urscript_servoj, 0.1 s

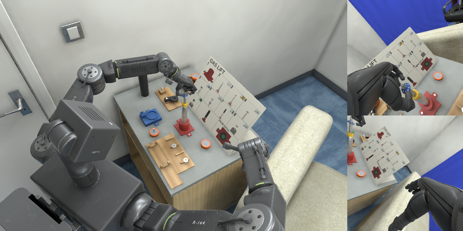R joints -4 133 -1 123 97 -33 46, 466 -326 1046, 0 0 -100, 100 0 0, 81, tips 13 -10 103, 18 89 104, 3 90 105, -11 90 102, -24 88 86. L joints 99 24 -101 64 112 -53 -4, 645 54 988, -14 -9 -99, -74 67 5, 18, tips 14 -18 91, 14 -61 92, 5 -37 62, -8 -35 54, -18 -33 49. Torso joints 673. Base. Camera -88 -389 1865, 53 37 -77, 56 -83 -1
servoj([-0.0773, 2.3262, -0.0154, 2.1525, 1.6868, -0.5687, 0.8093]) # right
rq_move(0) # right
set_thumb([0.013, -0.010, 0.103]) # right
set_index([0.018, 0.089, 0.104]) # right
set_middle([0.003, 0.090, 0.105]) # right
set_ring([-0.011, 0.090, 0.102]) # right
set_little([-0.024, 0.088, 0.086]) # right
servoj([1.7326, 0.4108, -1.7614, 1.1140, 1.9527, -0.9335, -0.0637]) # left
rq_move(197) # left
set_thumb([0.014, -0.018, 0.091]) # left
set_index([0.014, -0.061, 0.092]) # left
set_middle([0.005, -0.037, 0.062]) # left
set_ring([-0.008, -0.035, 0.054]) # left
set_little([-0.018, -0.033, 0.049]) # left
set_torso([0.673])
set_base([0.000, 0.000, 0.0000])

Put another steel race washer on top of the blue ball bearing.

servoj([1.7355, 0.4120, -1.7608, 1.1157, 1.9533, -0.9359, -0.0624]) # left
set_middle([0.005, -0.036, 0.062]) # left
set_ring([-0.008, -0.034, 0.055]) # left
set_base([0.000, 0.000, -0.0002])
